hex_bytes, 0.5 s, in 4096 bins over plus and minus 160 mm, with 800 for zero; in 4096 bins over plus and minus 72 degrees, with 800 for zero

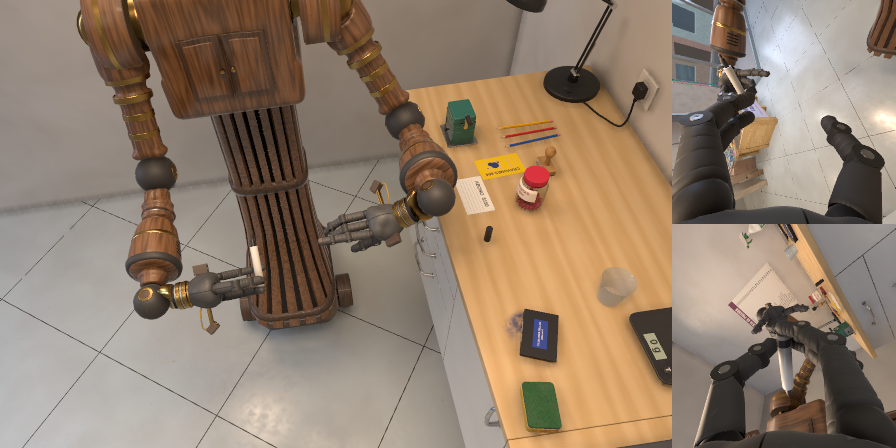R -246 1005 641, 99 -4 16, -6 81 58, 12, tips 0 -16 144, 23 1 143, 0 14 147, -23 78 145. L -55 984 716, -83 56 -3, 52 80 31, 79, tips 0 54 145, 23 -41 147, 0 -42 147, -23 -103 129. Camera 1165, -6 79 62, 100 7 0

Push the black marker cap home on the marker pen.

8CF7837538AC98B77CFFF800800800800800800800800800800800800844C8943255E7EAA0B9DB80074C800800866800800871800800800800
